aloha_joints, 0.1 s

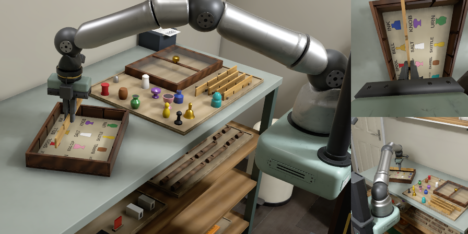R joints -39 62 -9 52 9 66 92, 610 401 82, 0 0 -100, -87 -49 0, 4. Torso joints 526. Camera -344 1392 834, 46 -75 -47, -83 -56 8
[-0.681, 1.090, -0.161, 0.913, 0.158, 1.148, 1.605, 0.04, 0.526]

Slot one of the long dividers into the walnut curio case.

[-0.681, 1.096, -0.161, 0.913, 0.159, 1.142, 1.604, 0.00, 0.526]
